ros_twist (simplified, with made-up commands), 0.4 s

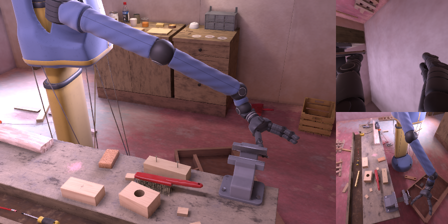R 1168 -429 940, 63 -73 -28, 77 62 12, 152, tips 0 -90 178, 15 90 178, -15 90 178. Camera 961 -1671 1775, -21 85 -49, 97 22 -3

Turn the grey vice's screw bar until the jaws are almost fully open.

twist: {linear: {x: -0.069, y: 0.011, z: -0.122}, angular: {x: 0.00, y: 0.00, z: 0.00}}
gripper: {position: 0.152}
thumb: {thumb_x: 0.000, thumb_y: -0.005, thumb_z: -0.001}
index: {index_x: 0.000, index_y: 0.000, index_z: 0.000}
middle: {middle_x: 0.000, middle_y: 0.000, middle_z: 0.000}
